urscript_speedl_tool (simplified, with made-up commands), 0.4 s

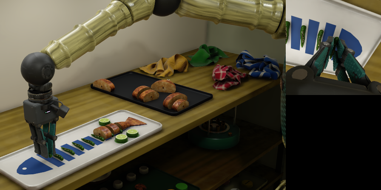R -270 604 1154, 1 100 0, -68 0 -74, 11. Base. Camera 656, 0 36 93, 100 0 0

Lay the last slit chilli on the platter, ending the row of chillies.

speedl(in_tool([-0.001, 0.001, 0.038, 0.00, 0.00, 0.00]), a=5)
rq_move(235)
set_base([0.000, 0.000, 0.000])
